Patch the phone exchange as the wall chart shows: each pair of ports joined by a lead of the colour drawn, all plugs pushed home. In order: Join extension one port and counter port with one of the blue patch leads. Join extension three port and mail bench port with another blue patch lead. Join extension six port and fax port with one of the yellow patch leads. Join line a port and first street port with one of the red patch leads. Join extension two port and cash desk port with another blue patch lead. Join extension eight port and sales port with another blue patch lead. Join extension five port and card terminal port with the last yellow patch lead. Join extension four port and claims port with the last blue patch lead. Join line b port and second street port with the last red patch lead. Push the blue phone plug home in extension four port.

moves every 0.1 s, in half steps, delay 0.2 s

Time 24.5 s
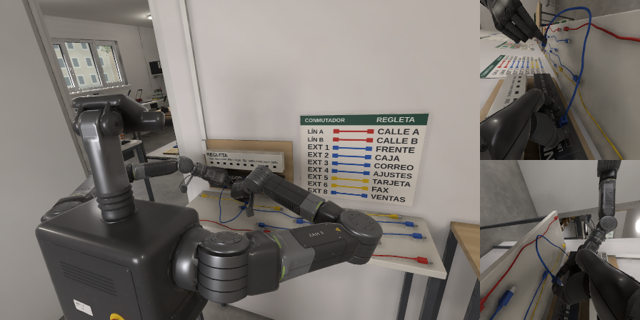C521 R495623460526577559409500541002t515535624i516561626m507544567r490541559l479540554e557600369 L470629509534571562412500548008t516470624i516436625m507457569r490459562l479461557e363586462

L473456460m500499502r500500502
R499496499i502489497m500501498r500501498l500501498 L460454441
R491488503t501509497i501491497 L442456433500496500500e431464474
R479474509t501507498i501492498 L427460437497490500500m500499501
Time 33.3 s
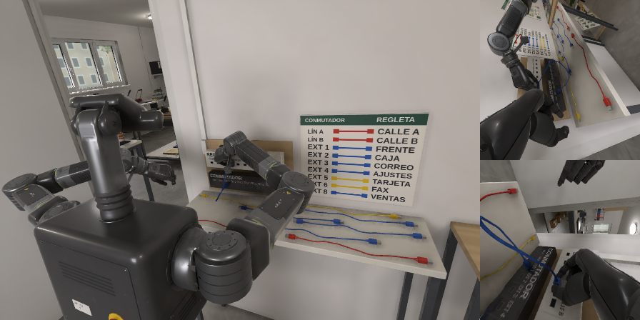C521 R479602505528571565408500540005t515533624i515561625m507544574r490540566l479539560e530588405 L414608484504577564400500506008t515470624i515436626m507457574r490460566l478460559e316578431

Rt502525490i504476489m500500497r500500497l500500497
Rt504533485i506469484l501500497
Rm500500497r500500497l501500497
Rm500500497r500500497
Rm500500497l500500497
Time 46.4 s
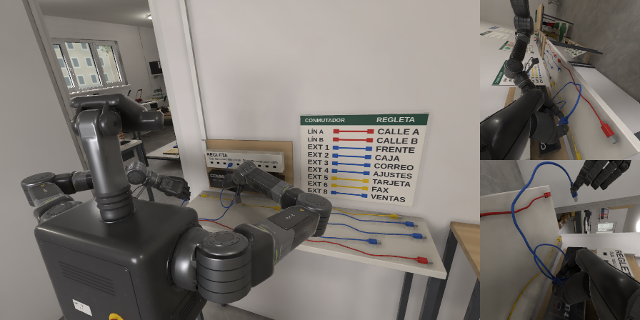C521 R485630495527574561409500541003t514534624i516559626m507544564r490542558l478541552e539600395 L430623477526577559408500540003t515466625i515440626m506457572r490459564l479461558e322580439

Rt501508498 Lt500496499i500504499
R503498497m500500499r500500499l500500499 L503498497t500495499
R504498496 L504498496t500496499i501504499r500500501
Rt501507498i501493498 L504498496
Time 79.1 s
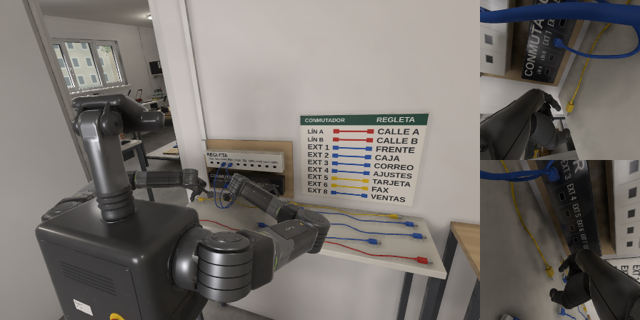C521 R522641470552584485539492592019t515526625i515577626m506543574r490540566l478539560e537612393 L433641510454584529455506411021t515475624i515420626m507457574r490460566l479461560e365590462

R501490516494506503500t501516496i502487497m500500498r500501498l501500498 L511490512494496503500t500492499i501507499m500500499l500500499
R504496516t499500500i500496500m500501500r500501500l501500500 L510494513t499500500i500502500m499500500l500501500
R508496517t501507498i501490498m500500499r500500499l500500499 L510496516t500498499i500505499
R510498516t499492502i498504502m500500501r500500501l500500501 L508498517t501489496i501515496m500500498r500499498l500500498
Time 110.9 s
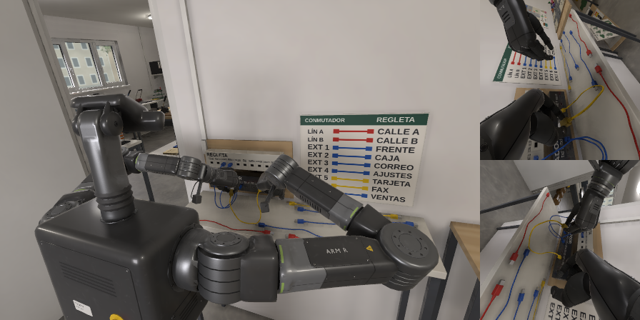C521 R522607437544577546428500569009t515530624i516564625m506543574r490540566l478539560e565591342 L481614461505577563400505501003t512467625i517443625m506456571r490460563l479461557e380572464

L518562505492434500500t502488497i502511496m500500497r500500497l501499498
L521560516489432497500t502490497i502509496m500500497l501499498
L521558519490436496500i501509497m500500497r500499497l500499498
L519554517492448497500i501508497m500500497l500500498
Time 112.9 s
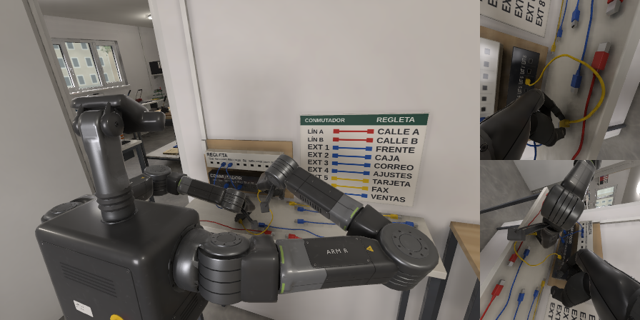C521 R522607437544577546428500569009t515530624i516564625m506543574r490540566l478539560e565591342 L487647465462584539428500430004t507469624i516445625m506455565r490457558l478459552e414591457

L497502500t501501499i500497500
Lt501502499i500496500
Lt501503500i500494501
Lt501503500i500493501
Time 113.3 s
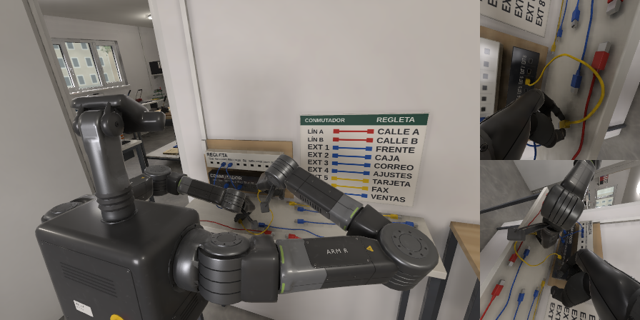C521 R522607437544577546428500569009t515530624i516564625m506543574r490540566l478539560e565591342 L487647465462584539428500430006t507471624i517444624m506455563r490458556l478459551e414591457

Lt500501500i499493501
Li499493501
L499502499t500498500i499494502
hold
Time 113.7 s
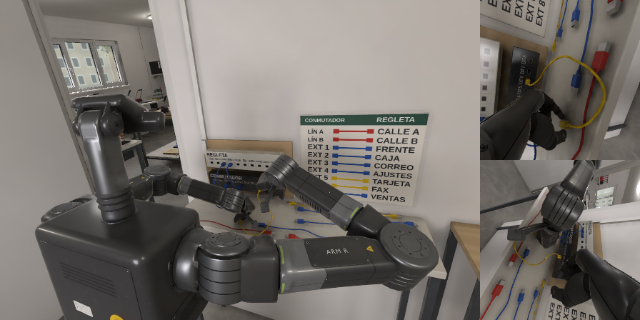C521 R522607437544577546428500569009t515530624i516564625m506543574r490540566l478539560e565591342 L487647465462584539428500430011t508473624i517440624m506455563r490458556l478459551e414591457

Lt500499500
hold
Li500496501
hold
hold
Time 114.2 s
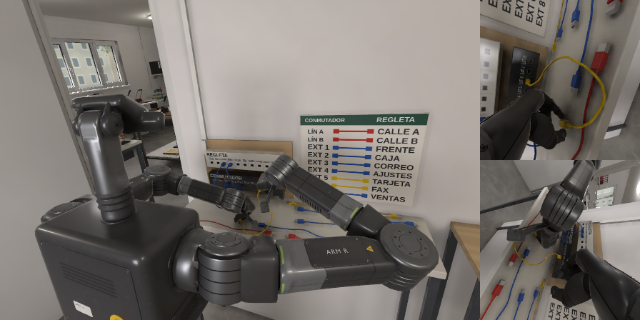C521 R522607437544577546428500569009t515530624i516564625m506543574r490540566l478539560e565591342 L487647465462584539428501430010t508472624i516439625m506455563r490458556l478459551e414591457

L497496500t503504500i500488501m500501504r500500503l501502502
L497488500499502501500t505504501i499486501r500501504l501502505
L496476498500510500500t506503501i499487501m500502505r500503505l500500504
L494468494500520500500i499499500m500500506r500501505l500500503
L493474490500538500500t503500500i500504499m500500506r500501505l500500502
L492484488500554500500i500506499m500499505r500499503e444476520
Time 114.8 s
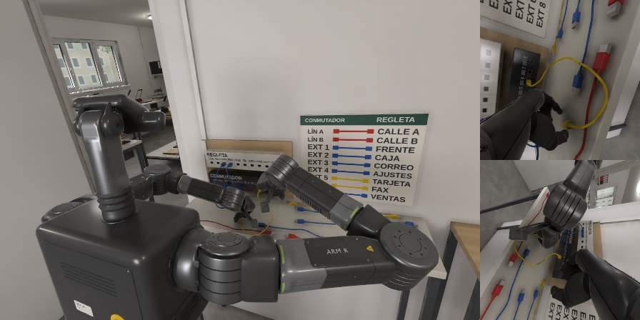C521 R522607437544577546428500569009t515530624i516564625m506543574r490540566l478539560e565591342 L487646465463584540427500432019t512476624i515426626m506457567r490459560l478460555e413590458

L489490488500562500500r500500502l500500502e432478521
L489492488499562499500r500500501e429482518
L492494488499552499500l500500502
L495496491499536499500r500500501l501500501
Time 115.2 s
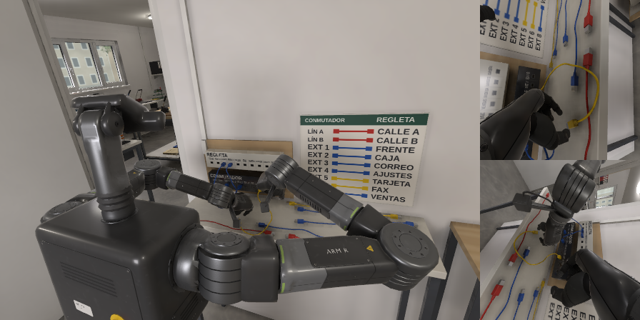C521 R522607437544577546428500569009t515530624i516564625m506543574r490540566l478539560e565591342 L486642463478584550408500460017t515476624i515430625m507456574r490459565l478460557e403585462

L496496496500518500500
Ll501501501
hold
hold
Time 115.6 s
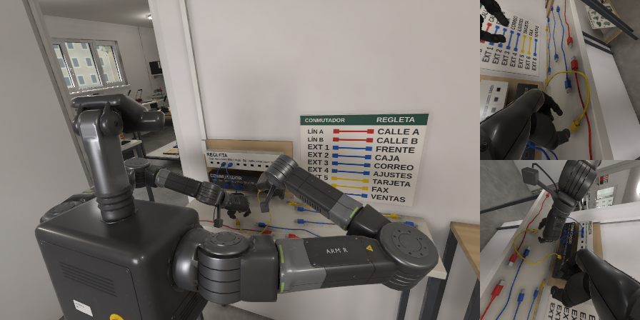C521 R522607437544577546428500569009t515530624i516564625m506543574r490540566l478539560e565591342 L486641462492584554401500486017t515476624i515431625m507456574r490460566l478460559e394584463

hold
hold
hold
L499498499
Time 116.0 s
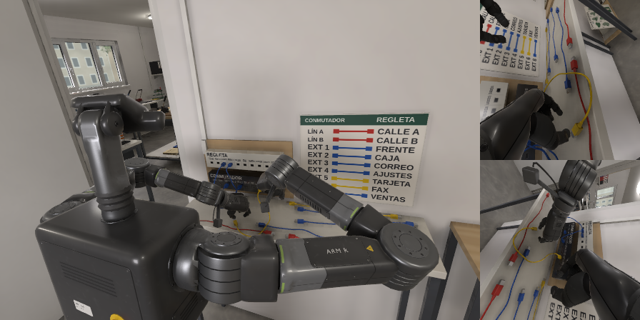C521 R522607437544577546428500569009t515530624i516564625m506543574r490540566l478539560e565591342 L486641462493584554401500487017t515476624i515431625m507456574r490460566l479461560e394584463

hold
Lt500498500i500502500
L493500496t501494499i501506499r500500499l500500499
L487502493500496500500t500498500i500502500r499500500l500499500
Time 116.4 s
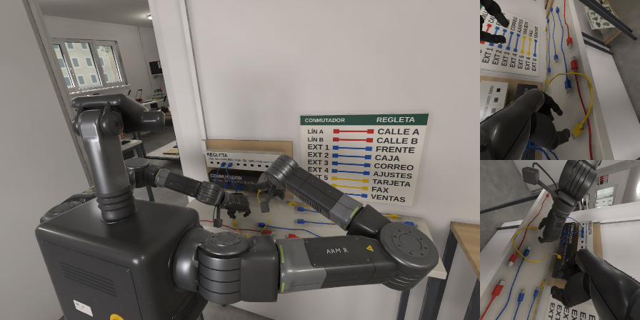C521 R522607437544577546428500569009t515530624i516564625m506543574r490540566l478539560e565591342 L486641462492584554401500487017t515476624i515431625m507456574r490460566l479461560e394584463

L478508488501492499500t500493499i500506499r500500499l500500499
L473514487501492499500t501487497i501512497m500500497r500500497l500500498
L478522488500494500500t500502500i500499500m500500501r500500501l500500501
L487526493500496500500m500500501r500500501l500500501
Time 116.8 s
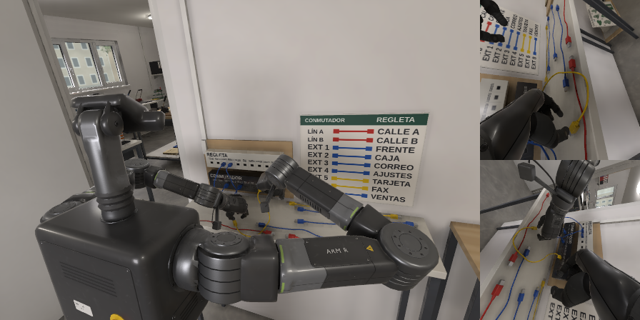C521 R522607437544577546428500569009t515530624i516564625m506543574r490540566l478539560e565591342 L483643460491584554401500483009t515470624i515436625m507456574r490460566l479461559e393584464

L494522497t499509502
L496516498
hold
Li499499501
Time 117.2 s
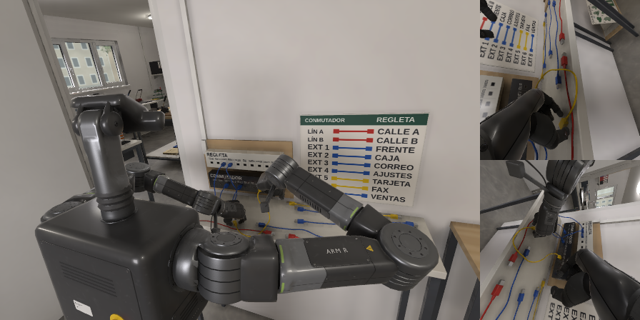C521 R522607437544577546428500569009t515530624i516564625m506543574r490540566l478539560e565591342 L481647459490584554402500481013t515473624i516434625m507456574r490460566l479461560e393588463

Li499499501
Lt501501500
Li500498500
Lt501495500i500505500
Li501505500
hold
Lt501495500i501507500
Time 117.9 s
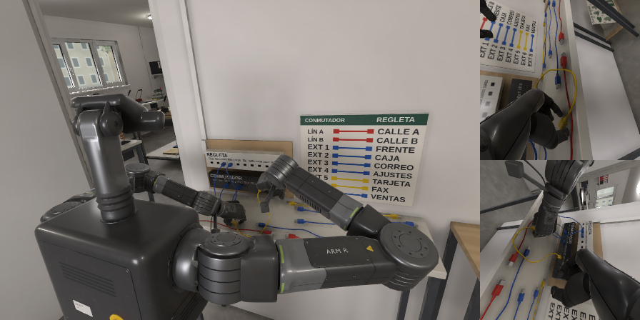C521 R522607437544577546428500569009t515530624i516564625m506543574r490540566l478539560e565591342 L481648459490584554402501481012t514473624i515434625m507456574r490460566l479461560e392589463

hold
Lt501496500
L496498498t501489497i503515495m500500498r500500498l500500499
L496490498t502482494i504522492m500500497r500500497l501500497
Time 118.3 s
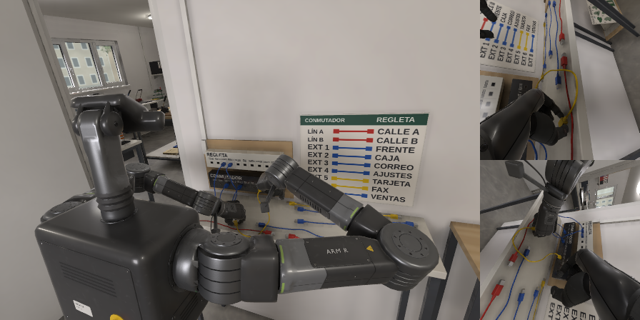C521 R522607437544577546428500569009t515530624i516564625m506543574r490540566l478539560e565591342 L481647459490584554402501481005t515467624i515438626m507456574r490460566l478461560e392589463

L496474493t501487495i503516494m500500497
L496454490t501492497i501509497m500500497r500500497l501499497e501468501
L490440484500502500500t500496499i500505498m500500497r500500497l501500498e500458500
L485426481503506500500m500500497l500500498e492450500
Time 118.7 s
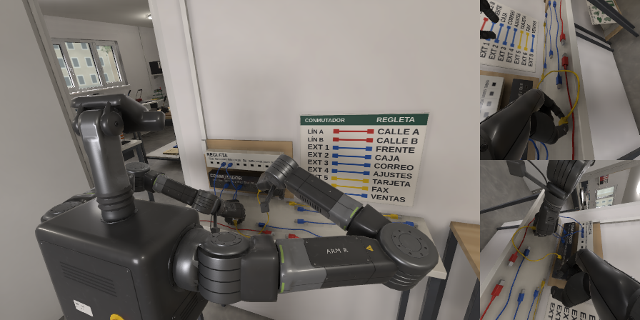C521 R522607437544577546428500569009t515530624i516564625m506543574r490540566l478539560e565591342 L481646459490584554402500481002t515465624i516441626m507456572r490460563l479461557e392588464

L479418484507514502500t501493498i501507498m500500497r500499498l500499498
L475410491511526500500m500500497r500499498
L474404502514536500500m500500497
L478400518514542500500r499499498l500499499
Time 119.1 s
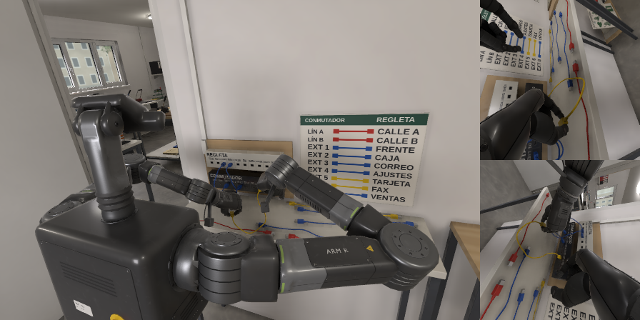C521 R522607437544577546428500569009t515530624i516564625m506543574r490540566l478539560e565591342 L479632456492582556401500486003t515466624i516441626m507456568r490460561l479460555e390578464

L488402534510542502500t501492497i501509497m500500498l500499498e422444488
L495400547506542500500t501490497i501511497r500499498e428448485
L503406552501538499500t502488497i502512496m500499498r500499498e445460483
L509418555499534499500t502485495i503515494l500500499
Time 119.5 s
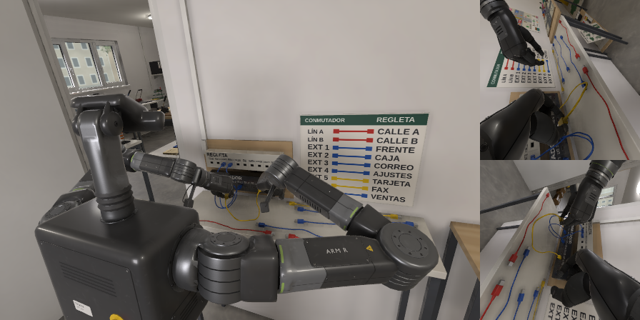C521 R522607437544577546428500569009t515530624i516564625m506543574r490540566l478539560e565591342 L476615458506577563400500510003t515466624i516440626m507456565r490459559l479459553e375567463

L514440558499528499500t502484495i503516494r500499499
L521470563497520500500t502485495
L528494567496510501500t502484494m500500499r500499499
L534514570496504501500
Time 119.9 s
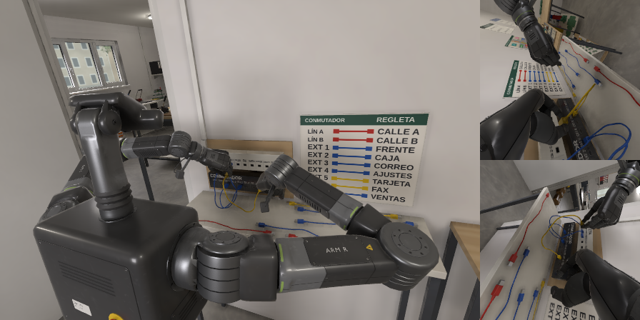C521 R521607437544577546428500569009t515530624i516564625m506543574r490540566l478539560e565590341 L478596470523577559407500536002t516465624i517441626m507455563r490458557l478458551e368561460

L535524569
L534528562499500501500
L527520549499500501500e538514505
L517514536i502517494
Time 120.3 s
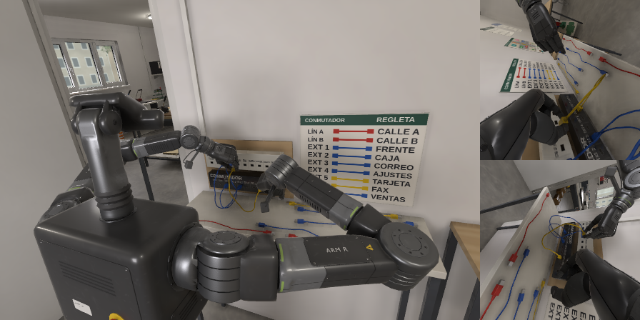C521 R522607437544577546428500569009t515530624i516564625m506543574r490540566l478539560e565590341 L485598484525579556409500541002t516465624i517441626m507455563r490457556l478458551e375565462

L509506521500500500500t502487496i502514495
L504500510t502492498i501510497
L500498503t501493498i500508497
Lt501493498i500508498m500500501
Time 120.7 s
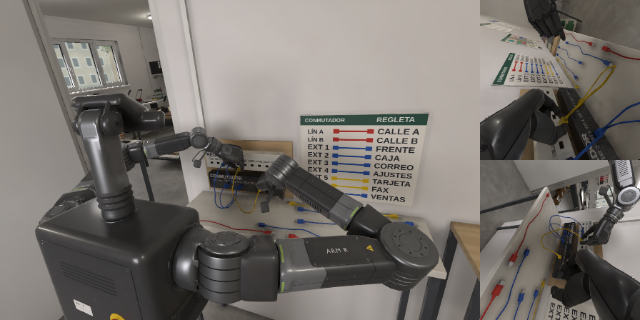C521 R522607437544577546428500569009t515530624i516564625m506543574r490540566l478539560e565591342 L490602493525580555409500541002t516465624i516441626m507455563r490457556l478458551e381568463

L499498499i501507498r500500501
hold
hold
L500498503499500499500t501492497i501509497m500501501r500501501l501500501
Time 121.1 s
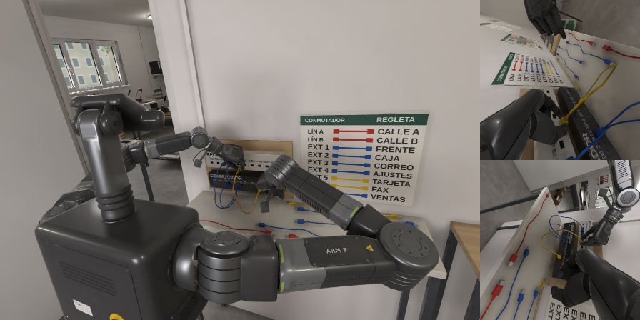C521 R522607437544577546428500569009t515530624i516564625m506543574r490540566l478539560e565590342 L490602493525580555409500541003t516465624i516440626m507455563r490457556l478458551e381568463

L503498503499500496500t502487496i502514495
L506498506t502484495i503516494r499500500
L507500507m500499499r499499499l500500499
L508500509499502499500i502516494
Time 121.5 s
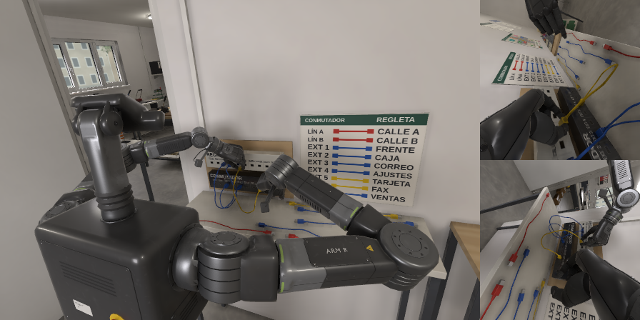C521 R522607437544577546428500569009t515530624i516564625m506543574r490540566l478539560e565591342 L491602494525580554409501541002t516465624i516441626m507456564r490458557l479459552e382569463

L507500507r500500499
L504498507
L503498509501502499500
L500496508504504499500
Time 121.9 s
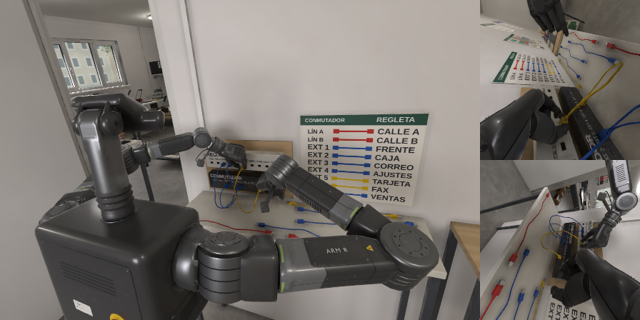C521 R522607437544577546428500569009t515530624i516564625m506543574r490540566l478539560e565591342 L493602495527580554409503542002t516465624i516441626m507455563r489457557l478459551e384570463

L497496508506506497500
L494494511507508496500t501481493i504519493
L494496511506506497500t501477491i504522491
Lt501474489i504526489
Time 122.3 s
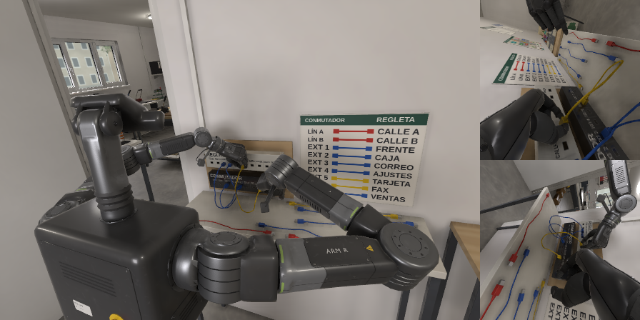C521 R522607437544577546428500569009t515530624i516564625m506543574r490540566l478539560e565591342 L493602497529579554410502544002t517465624i516441626m507455563r490457556l478459551e384571463

Lt501471487i503529486
L497498503501500499500t502469485i503532483
Lt503468484i505534482
hold
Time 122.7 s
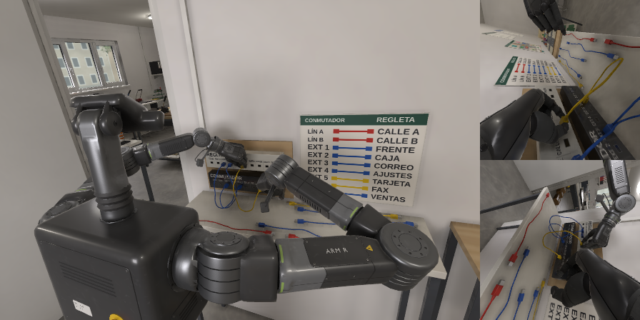C521 R522607437544577546428500569009t515530624i516564625m506543574r490540566l478539560e565591342 L493601498531577555412502547001t517464624i518441626m507455563r490457556l478459551e384572464

hold
hold
hold
hold
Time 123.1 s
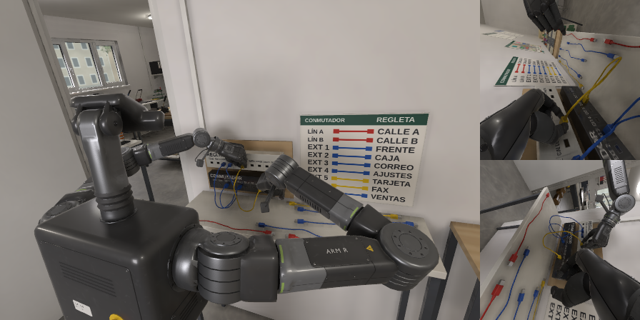C521 R522607437544577546428500569009t515530624i516564625m506543574r490540566l478539560e565591342 L493602498532577555412503547001t517463624i516441626m507455563r490457556l478459551e384572464

L497498506504500499500
L498498507507500496500
L498498513511500495500
L501498518511500495500
L501500521509498495500
L502500523507498496500
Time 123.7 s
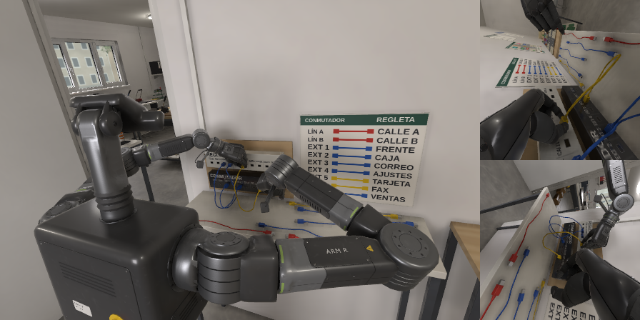C521 R522607437544577546428500569009t515530624i516564625m506543574r490540566l478539560e565591342 L493601498533574558412502548001t518463624i516441626m507455563r490457556l478459551e383573464

L500500520
hold
Lt499469485
hold
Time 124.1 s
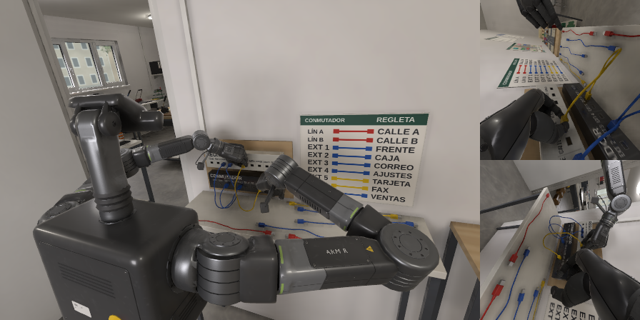C521 R521607436544577547428500569009t515530624i516564625m506543574r490540566l478539560e565591342 L494601499535571561412502548000t519463624i517441626m507455563r490457556l478459551e383574464

hold
L498500510t499484494i503519493
L498500504t501500500i500501500e493490498
L497500497t500501500i499499500
L496500490t500501500i499499500
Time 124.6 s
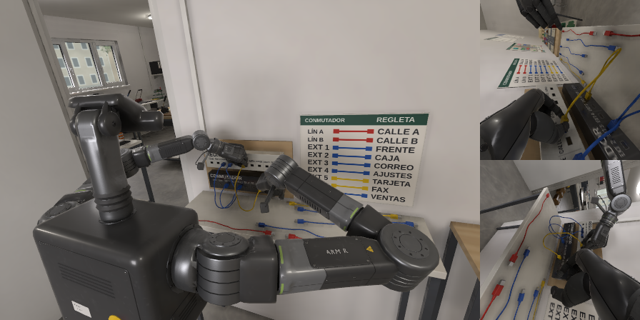C521 R521607436544577547428500569009t515530624i516564625m506543574r490540566l478539560e565591342 L494601499535571561412502548001t519463624i517440626m507455563r490457556l478459551e383574464

Lt500501499i500498499
Lt500502499i500498499
Lt500503499i499496499
Lt500503500i499497500
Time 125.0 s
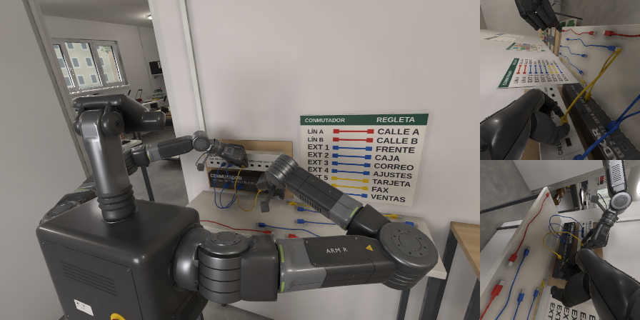C521 R522607437544577546428500569009t515530624i516564625m506543574r490540566l478539560e565591342 L494602499535571562412502547005t519466624i517438626m507455563r490457556l478459551e382572464

Lt500501500m500500501
Lt498501501i499500500m500501505r500502504l501502503
Lt497500501i499501500m500502507r500501504l501502505
Rt500497500i500503500 L497496497t497504501i500498500m499501507r500503505l500501504
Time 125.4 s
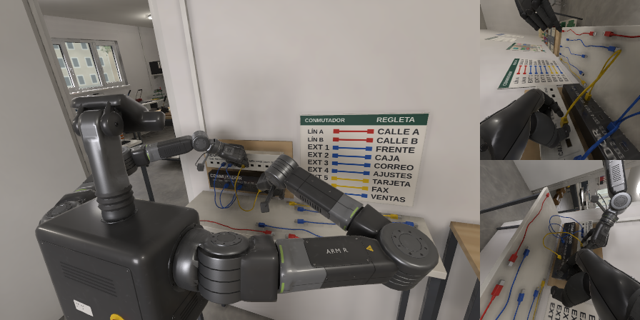C521 R522607437544577546428500569009t515530624i516564625m506543574r490540566l478539560e565591342 L494601498535571562412502547009t519469623i516435626m507455564r490457556l478459551e382572464

L496490496i500498500m499500505r500501506l500500502
L492482488t499503500m499500504l500500502
Ri499501500 L485472478t499501500m500500502
L474462464m500500502r500500502l500500502
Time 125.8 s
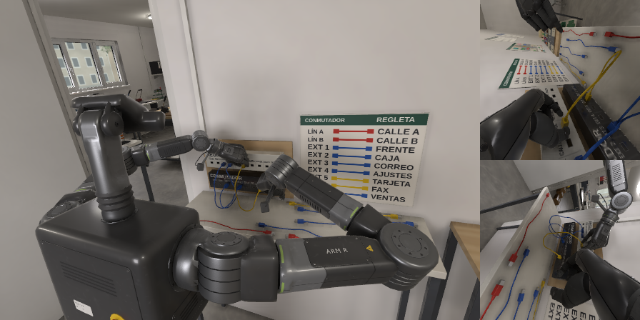C521 R522607437544577546428500569013t515527624i516566625m506544574r490540566l478539560e565591342 L494601498535571562412502547013t516472624i516433626m506456572r490460563l478460556e382572464

L459456448500498500500
R496498501500504500500 L444466435497492500500l500500502
R491500505501508499500 L428484430496482501500e432466484
R488502511501514499500 L414512433494466503500l501500501e431474483
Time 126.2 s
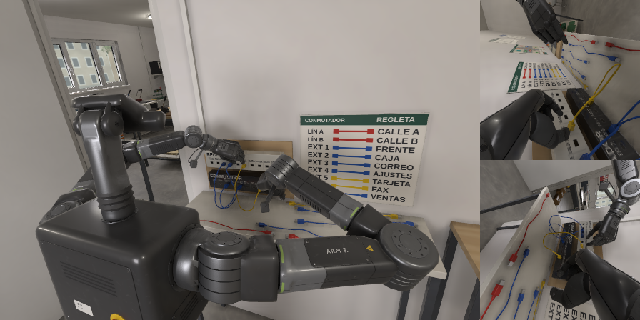C521 R522607437544577546428500569014t515527624i515567625m506544574r490540566l478539560e565591342 L488593490534571562411502546013t515473624i515433626m506457574r490460566l478460558e376568463

R484504515500520500500 L401538440493450504500
R483508519500524500500 L394558446491438503500
R481510521500528500500 L392568453491432503500
R477522516499536501500 L393574466490430501500
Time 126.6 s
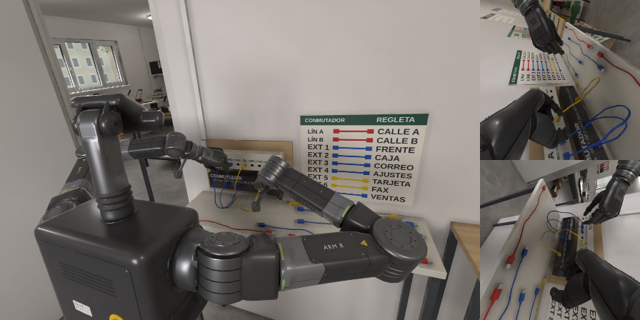C521 R520608439549577541436500577014t515527624i515567625m506544574r490540566l478539560e565592347 L469597477516573566402502521013t515473624i515433626m506457574r490460566l479460559e362563460

R474538511498544504500e475518579 L394578485490430501500
R470558506500554506500e467528587 L394584504489430500500
R469572499501564507500 L395590523489430497500e476542498
R468580498500570508500 L404590536490430496500e477542499
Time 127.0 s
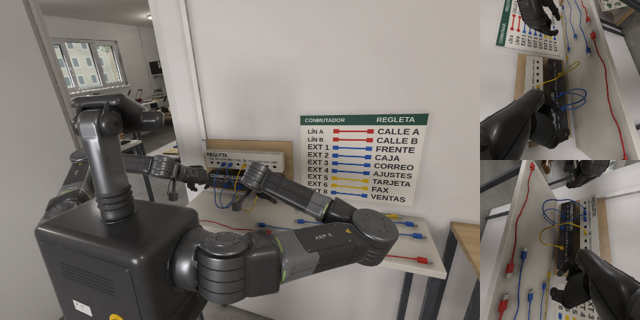C521 R516615442557578526459499591014t515527624i515567625m506544574r490540566l478539560e561595362 L447613471485577561404502473013t515473624i515433626m506457574r490460566l479460559e356567459

R473580501500574508500 L418584539490430496500
R482572504497574508500e443520579 L441572534492430497500
R490560507497570508500e460452574 L465558527493434498500
R501538510498558504500e474418560 L488540520494446500500
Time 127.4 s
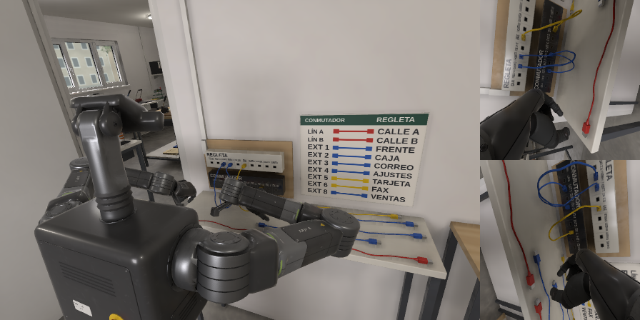C521 R510631441557582497507498600014t515527624i515567625m506544574r490540566l478539560e551604380 L427631478463583542427502431013t515473624i515433626m506457574r490460566l479460559e351576458

R507522507500542503500e481436541 L500526511497460500500
R503510503500524503500e487468521 L503512503499476501500
R501502499501510501500e494488508
hold
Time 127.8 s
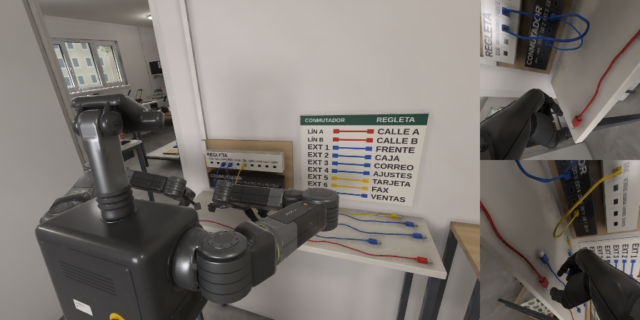C521 R510638443551583478540500592014t515527624i515567625m506544574r490540566l478539560e544594392 L424638481452584526453501412013t515473624i515433626m506457574r490460566l479460559e359581461

R500498497500500500500
hold
hold
L500498500
hold
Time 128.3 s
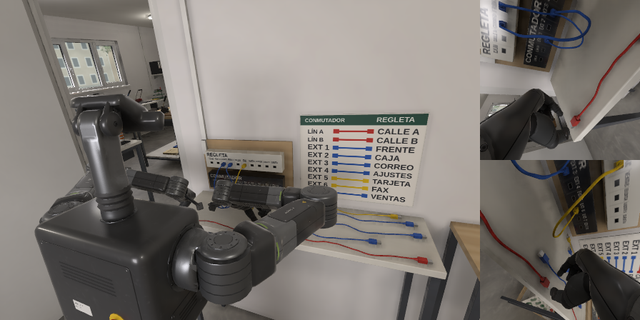C521 R510639443549584476545500590014t515527624i515567625m506544574r490540566l478539560e543593393 L424639481451584523457500410013t515473624i515433626m506457574r490460566l479460559e361582462

R501500499
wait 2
R500498497
hold
R500500497 L500498497
R500508497e500498500 L501506499501498499500
R500518497e499496501 L501518499501494499500
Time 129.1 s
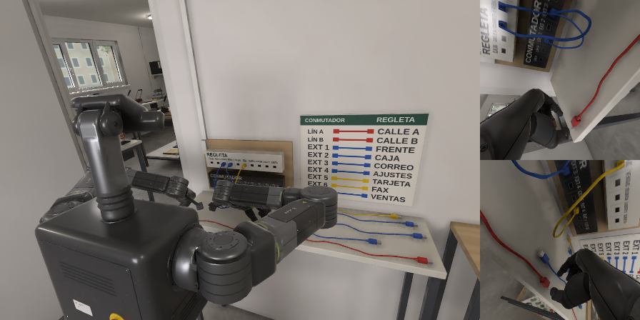C521 R510639443549584476544500590014t515527624i515567625m506544574r490540566l478539560e543593393 L424639481451584524457500410013t515473624i515433626m506457574r490460566l479460559e361582462

R500530497e500492503 L501532499500494500500
R500538497501500501500e500490503 L503540497500494500500
R502532496e501490501 L501534499500496500500
R500522497e497492503 L500522497
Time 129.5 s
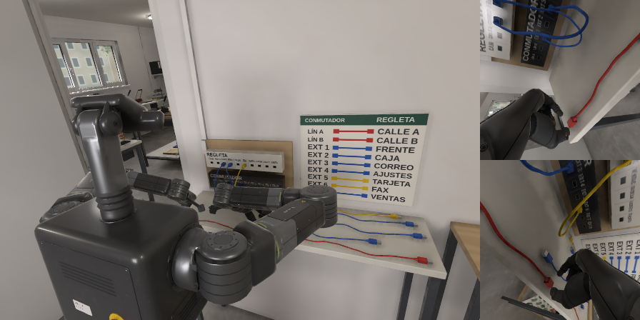C521 R510643442549584476544500590014t515527624i515567625m506544574r490540566l478539560e543592393 L425642481451584522459500409013t515473624i515433626m506457574r490460566l479460559e362584462

R500510497 L500510497
hold
Li500501500
Lt501501500
